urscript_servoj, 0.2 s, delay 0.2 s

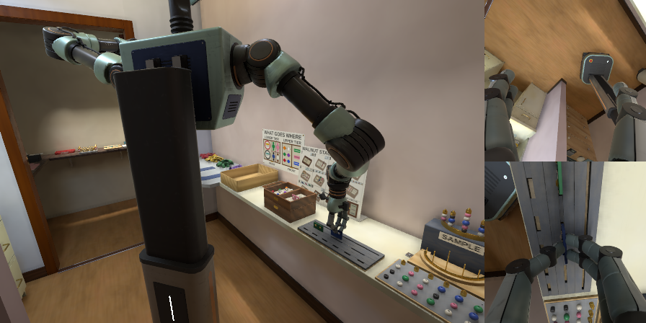R joints -31 45 97 39 -60 47, 266 -471 61, 6 -5 -100, 76 -64 8, 0, tips 0 -8 145, 12 7 146, -12 7 146. L joints 12 115 104 -63 96 -78, 385 488 612, 0 0 -100, 0 -100 0, 126, tips 0 75 145, 12 -74 147, -12 -74 147. Torso joints 935. Base. Camera -590 -383 569, 91 31 -26, 31 -95 -5
servoj([-0.5490, 0.7880, 1.6911, 0.6779, -1.0524, 0.8247]) # right
rq_move(255) # right
set_thumb([0.000, -0.008, 0.145]) # right
set_index([0.012, 0.007, 0.146]) # right
set_middle([-0.012, 0.007, 0.146]) # right
servoj([0.2011, 2.0066, 1.8065, -1.1026, 1.6688, -1.3562]) # left
rq_move(0) # left
set_thumb([0.000, 0.075, 0.145]) # left
set_index([0.012, -0.074, 0.147]) # left
set_middle([-0.012, -0.074, 0.147]) # left
set_torso([0.935])
set_base([0.000, 0.000, 0.0000])

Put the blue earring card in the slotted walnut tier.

servoj([-0.5214, 0.8665, 1.9184, 0.6967, -1.2516, 0.9998]) # right
set_thumb([0.000, 0.011, 0.134]) # right
set_index([0.012, -0.009, 0.138]) # right
set_middle([-0.012, -0.007, 0.139]) # right
servoj([0.2005, 2.0061, 1.8050, -1.1030, 1.6689, -1.3575]) # left
